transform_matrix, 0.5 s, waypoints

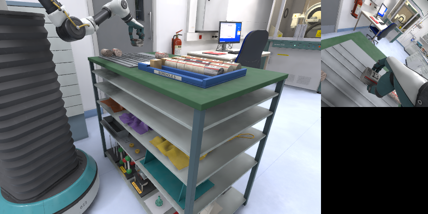R 567 -328 991, 9 -2 -100, 96 -28 9, 42, tips 15 18 124, 24 75 125, 7 75 125, -10 42 56, -22 41 51. Base. Camera -408 -1000 1060, 81 42 -41, 46 -89 1
matrix: 0.277 0.957 0.089 0.567 0.961 -0.277 -0.018 -0.328 0.007 0.090 -0.996 0.991; gripper: 0.042; thumb: 0.015 0.018 0.124; index: 0.024 0.075 0.125; middle: 0.007 0.075 0.125; ring: -0.010 0.042 0.056; little: -0.022 0.041 0.051
base: 0.000 0.000 0.000

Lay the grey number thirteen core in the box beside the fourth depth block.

matrix: 0.158 0.983 0.092 0.481 0.988 -0.157 -0.016 -0.392 -0.001 0.093 -0.996 0.987; gripper: 0.027; thumb: 0.018 0.053 0.113; index: 0.022 0.057 0.120; middle: 0.006 0.058 0.120; ring: -0.011 0.043 0.055; little: -0.021 0.041 0.051
